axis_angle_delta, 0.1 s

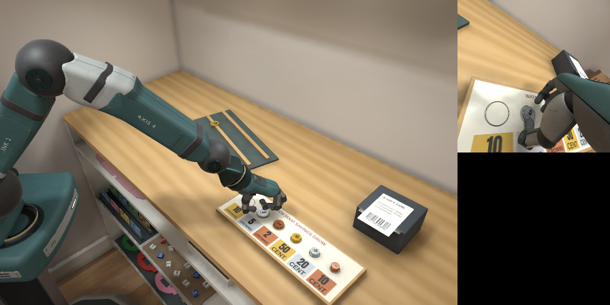R 656 72 24, 0 0 -100, 100 10 0, 20, tips 16 22 106, 17 72 108, 6 44 73. Camera 605 -563 694, -3 80 -60, 100 0 -6

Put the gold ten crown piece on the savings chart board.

position: -0.4 1.5 1.2; rotation: -0.02 0.01 1.00 1.3; gripper: 2.0; thumb: 0.0 0.0 0.0; index: 0.0 -0.1 -0.1; middle: 0.0 0.0 0.0
